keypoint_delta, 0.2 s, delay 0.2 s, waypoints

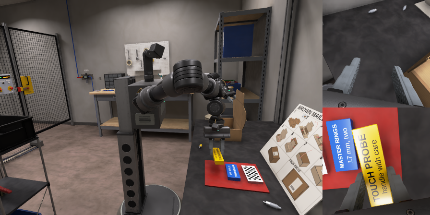R 236 404 730, -2 98 -18, -99 0 13, 35. L 561 310 1313, 43 64 -63, -83 1 -56, 53. Base. Camera 476, -1 24 97, 100 5 0

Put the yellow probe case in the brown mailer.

R531484562499501514527500486 L501501500500500499500500500 B500500500
